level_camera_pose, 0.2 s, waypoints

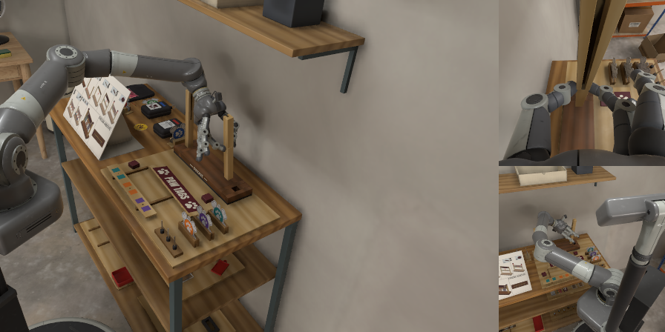R -5 719 1170, 52 63 -58, -80 11 -60, 16, tips 0 -19 175, 30 94 176, 0 20 178, -30 102 174. Base. Camera 937, 6 57 82, 99 -10 0
R499680543552563442420511440016t500500500i500500500m500500500r500500500 B500500500

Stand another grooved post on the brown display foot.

R502683541557549435421512440002t500540477m500441457r500506496
